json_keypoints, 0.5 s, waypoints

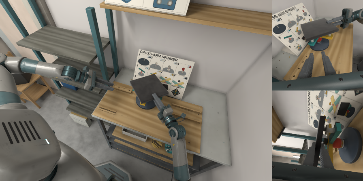R 633 -100 164, 62 79 0, 0 0 -100, 16. L 550 174 190, 49 -67 -56, -81 -59 0, 28. Camera 119 -234 851, 56 29 -77, 48 -88 2
{"right": {"points": [558.7, -194.2, 163.7, 632.8, -99.9, 182.0, 632.9, -99.9, 145.7]}, "left": {"points": [491.6, 253.9, 256.6, 530.8, 159.3, 189.5, 569.8, 187.9, 189.5]}}

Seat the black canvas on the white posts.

{"right": {"points": [558.7, -193.7, 150.1, 632.8, -99.5, 161.0, 632.9, -99.3, 141.0]}, "left": {"points": [491.6, 253.8, 256.5, 530.9, 159.2, 189.5, 569.9, 187.8, 189.5]}}
